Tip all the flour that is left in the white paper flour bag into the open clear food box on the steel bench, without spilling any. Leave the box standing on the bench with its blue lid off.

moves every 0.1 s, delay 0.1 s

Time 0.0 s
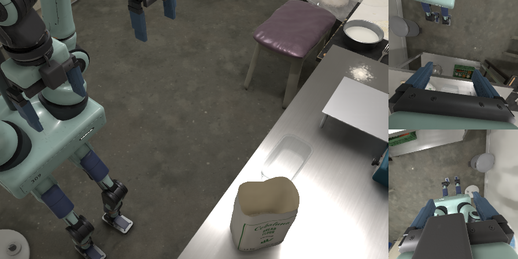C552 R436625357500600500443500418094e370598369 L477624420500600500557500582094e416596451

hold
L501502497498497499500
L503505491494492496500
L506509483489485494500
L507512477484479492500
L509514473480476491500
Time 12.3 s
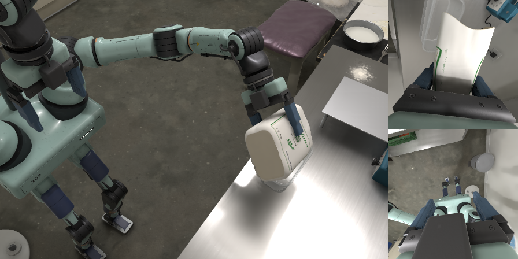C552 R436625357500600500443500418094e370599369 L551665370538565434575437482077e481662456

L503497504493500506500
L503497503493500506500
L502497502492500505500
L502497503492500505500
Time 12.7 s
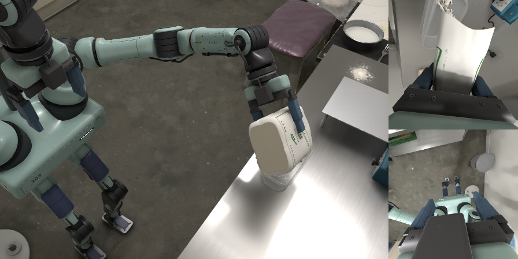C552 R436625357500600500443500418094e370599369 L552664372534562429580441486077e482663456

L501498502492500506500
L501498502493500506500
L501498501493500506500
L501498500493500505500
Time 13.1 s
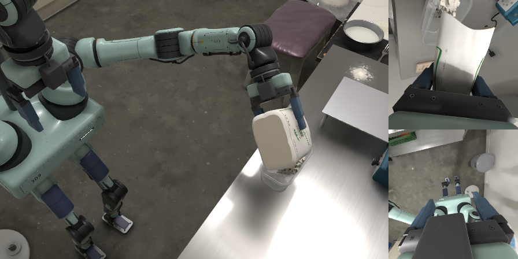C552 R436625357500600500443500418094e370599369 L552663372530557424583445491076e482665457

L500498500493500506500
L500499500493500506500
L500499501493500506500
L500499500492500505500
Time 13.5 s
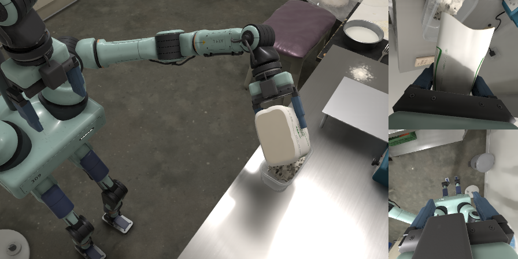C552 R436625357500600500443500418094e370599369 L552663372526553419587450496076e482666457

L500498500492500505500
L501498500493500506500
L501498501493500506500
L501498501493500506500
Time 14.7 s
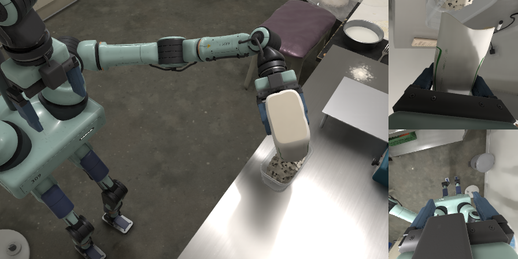C552 R436625357500600500443500418094e370599369 L554662375517534407595470507076e483673458

L506502508491500507500
L505503507492500506500
hold
hold
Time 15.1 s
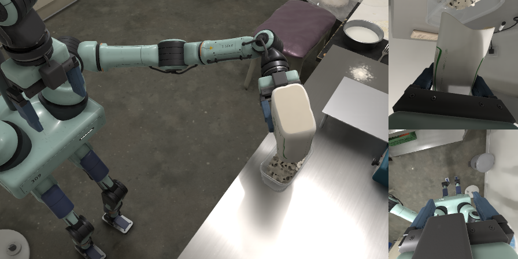C552 R436625357500600500443500418094e370599369 L556662377515526404597478509076e483676458

L501500501
hold
hold
hold
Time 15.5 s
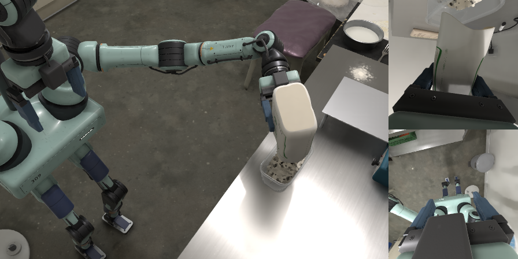C552 R436625357500600500443500418094e370599369 L556663377515525404597479510076e483677458

hold
hold
hold
L496498494506500495500
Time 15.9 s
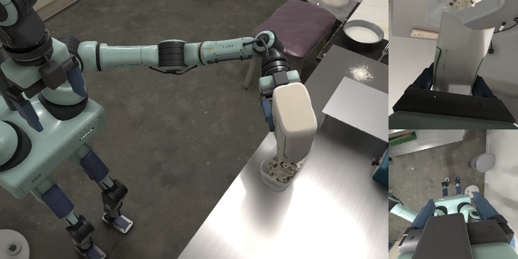C552 R436625357500600500443500418094e370599369 L556662377515525404597479510076e483676458

L491497489513500490500
L488497486521500484500
L489500487527500479500
L492504490530500476500
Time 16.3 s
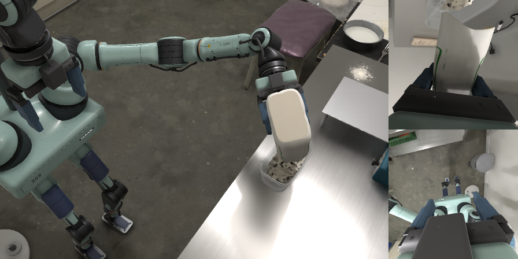C552 R436625357500600500443500418094e370599369 L554662374518537409594467505076e483674458

L495506493532500475500
L494508493532500475500
L492508490532500475500
L487508485532500475500
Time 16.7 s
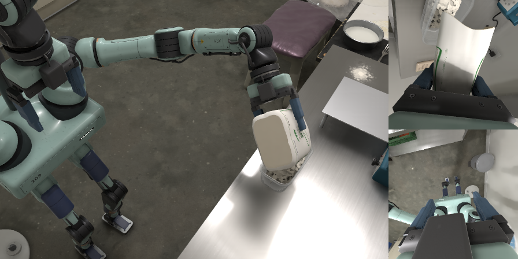C552 R436625357500600500443500418094e370599369 L552664371532560426581443489076e482664457

L484507480532500475500
L483508479532500475500
L484508480531500475500
L489501484531500475500
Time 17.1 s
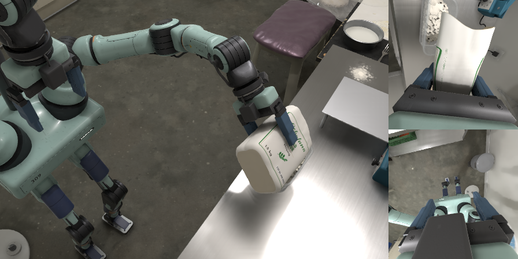C552 R436625357500600500443500418094e370599369 L547667365550571450563431465076e480656453

L494492486531500475500
L496487484532500475500
L495489478532500475500
L493495470532500475500
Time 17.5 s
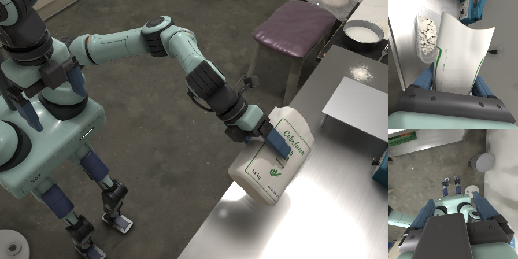C552 R436624357500600500443500418094e370599369 L545665360570567475543432440076e477648443

L491500464532500474500
L489506459532500474500
L487511456531500474500
L487516457531501474500
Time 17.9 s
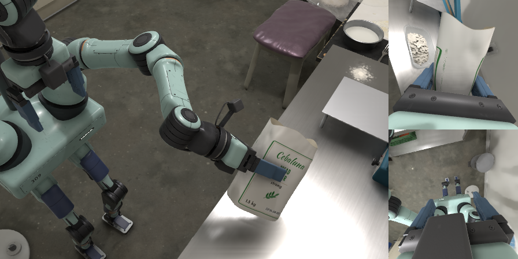C552 R436625357500600500443500418094e370599369 L542665349587549496526449418076e471647425

L487519459531501474500
L489519466532500474500
L491518472531500475500
L492521478529500477500
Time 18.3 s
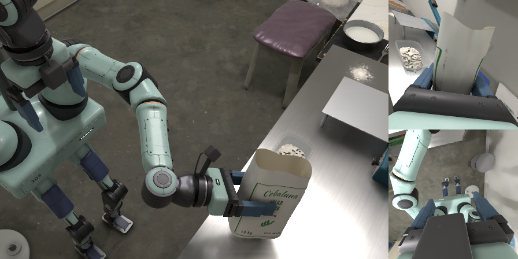C552 R436625357500600500443500418094e370599369 L538671336597522509514475404076e462656405

L493525482525501479500
L495525487517501485500
L497520492510500492500
L499512497504500497500
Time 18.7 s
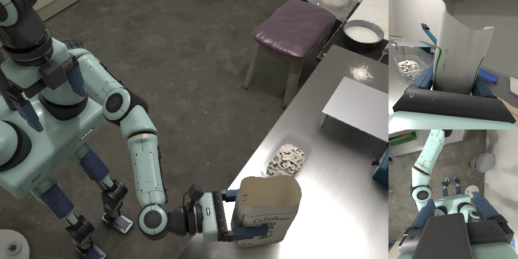C552 R436625357500600500443500418094e370599369 L536679330599498511511498401076e456667395

hold
hold
hold
hold
hold
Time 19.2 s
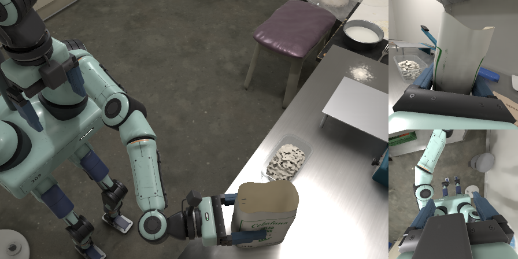C552 R436625357500600500443500418094e370599369 L536681330599496511511500401076e454670394

L500500500500500500518
hold
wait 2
L495500499
L488501498
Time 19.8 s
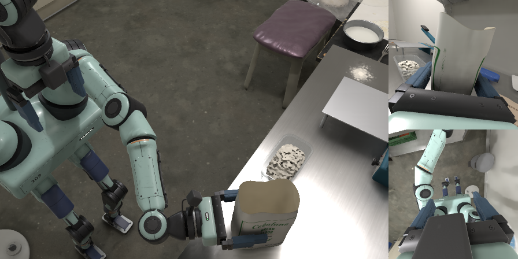C552 R436625357500600500443500418094e370599369 L536681330599496511511500401094e454670394

L474501497
L460501497
L449501497
L443499498
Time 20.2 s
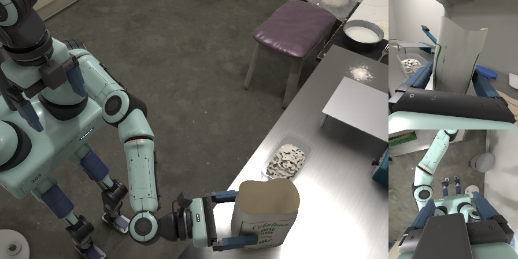C552 R436625357500600500443500418094e370599369 L529681329599496511511500401094e455668394

L441497502
L442493508
L445489516
L449484524
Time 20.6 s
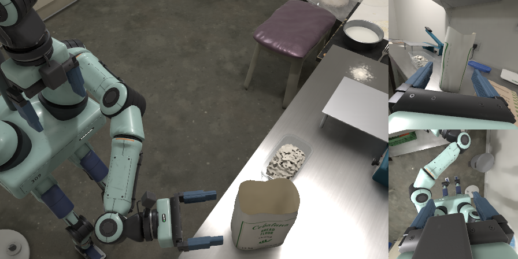C552 R436625357500600500443500418094e370599369 L511681329599496510510500401094e455662395

L455482527e495459511
L464483528e487451509
L475486523e484456506
L486491516e489473504
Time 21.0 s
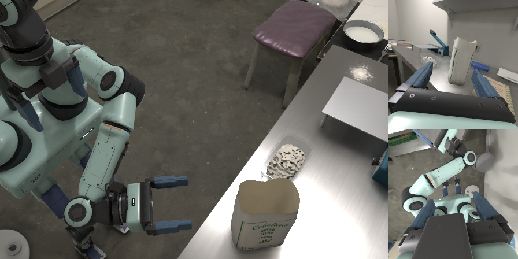C552 R436625357500600500443500418094e370599369 L495676337599496510510500400094e454651399

L495496508
hold
hold
hold
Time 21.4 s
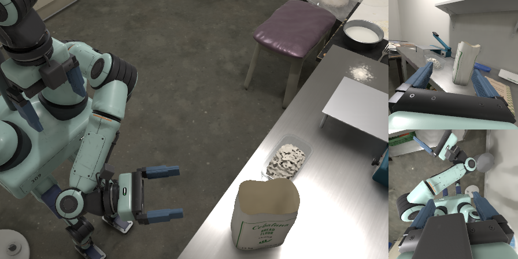C552 R436625357500600500443500418094e370599369 L492673341599496511511500401094e451644400

hold
hold
hold
hold
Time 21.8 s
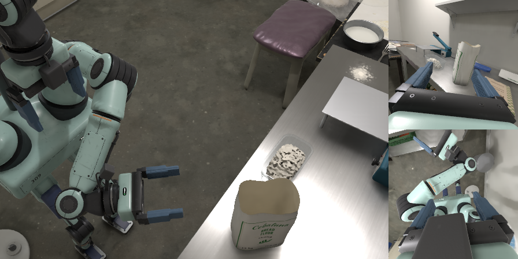C552 R436625357500600500443500418094e370599369 L492673341599496511511500401094e451644400

hold
hold
hold
hold
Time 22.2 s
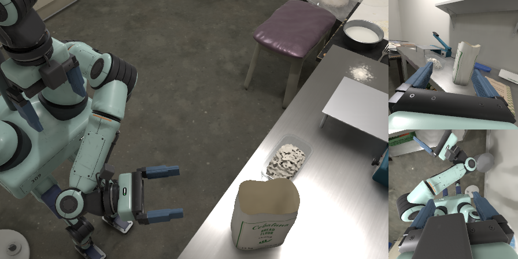C552 R436625357500600500443500418094e370599369 L492673341599496511511500401094e451644400

done
